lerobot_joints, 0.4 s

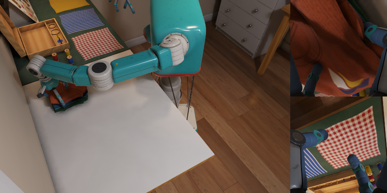R joints 101 90 -74 142 112 -81 24, 303 -258 199, 9 8 -99, 64 76 12, 44, tips 0 -29 123, 96 0 108, 0 29 123, -96 0 109. L joints 81 44 -70 50 -80 88 52, 601 285 62, -9 -18 -98, 85 50 -17, 80, tips 0 47 123, 93 0 111, 0 -47 124, -93 0 111. Torso joints 370. Base. Camera 174 1105 982, -1 -65 -76, -100 1 0
{"right_j1.pos": 101.1, "right_j2.pos": 89.8, "right_j3.pos": -73.6, "right_j4.pos": 141.9, "right_j5.pos": 112.1, "right_j6.pos": -80.5, "right_j7.pos": 23.7, "right_grip.pos": 35, "right_thumb_x.pos": 0.0, "right_thumb_y.pos": -28.6, "right_thumb_z.pos": 123.1, "right_index_x.pos": 96.2, "right_index_y.pos": 0.0, "right_index_z.pos": 108.4, "right_middle_x.pos": 0.0, "right_middle_y.pos": 28.8, "right_middle_z.pos": 122.7, "right_ring_x.pos": -96.1, "right_ring_y.pos": 0.0, "right_ring_z.pos": 108.6, "left_j1.pos": 80.6, "left_j2.pos": 44.4, "left_j3.pos": -70.1, "left_j4.pos": 49.9, "left_j5.pos": -79.8, "left_j6.pos": 88.0, "left_j7.pos": 51.7, "left_grip.pos": 64, "left_thumb_x.pos": 0.0, "left_thumb_y.pos": 47.3, "left_thumb_z.pos": 123.0, "left_index_x.pos": 93.2, "left_index_y.pos": 0.0, "left_index_z.pos": 111.3, "left_middle_x.pos": 0.0, "left_middle_y.pos": -46.5, "left_middle_z.pos": 123.5, "left_ring_x.pos": -93.2, "left_ring_y.pos": 0.0, "left_ring_z.pos": 111.3, "t1.pos": 370.3, "forward.pos": 0.0, "left.pos": 0.0, "turn_left.pos": 0.0}

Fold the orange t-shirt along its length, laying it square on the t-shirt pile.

{"right_j1.pos": 101.1, "right_j2.pos": 89.8, "right_j3.pos": -73.6, "right_j4.pos": 141.9, "right_j5.pos": 112.0, "right_j6.pos": -80.5, "right_j7.pos": 23.7, "right_grip.pos": 35, "right_thumb_x.pos": 0.0, "right_thumb_y.pos": -28.7, "right_thumb_z.pos": 123.1, "right_index_x.pos": 96.0, "right_index_y.pos": 0.0, "right_index_z.pos": 109.2, "right_middle_x.pos": 0.0, "right_middle_y.pos": 29.0, "right_middle_z.pos": 122.7, "right_ring_x.pos": -96.1, "right_ring_y.pos": 0.0, "right_ring_z.pos": 108.4, "left_j1.pos": 80.9, "left_j2.pos": 43.7, "left_j3.pos": -69.9, "left_j4.pos": 48.2, "left_j5.pos": -79.4, "left_j6.pos": 88.8, "left_j7.pos": 50.8, "left_grip.pos": 63, "left_thumb_x.pos": 0.0, "left_thumb_y.pos": 47.2, "left_thumb_z.pos": 123.0, "left_index_x.pos": 94.4, "left_index_y.pos": 0.0, "left_index_z.pos": 110.3, "left_middle_x.pos": 0.0, "left_middle_y.pos": -46.5, "left_middle_z.pos": 123.5, "left_ring_x.pos": -94.8, "left_ring_y.pos": 0.0, "left_ring_z.pos": 110.6, "t1.pos": 370.3, "forward.pos": -0.2, "left.pos": 0.0, "turn_left.pos": 0.0}
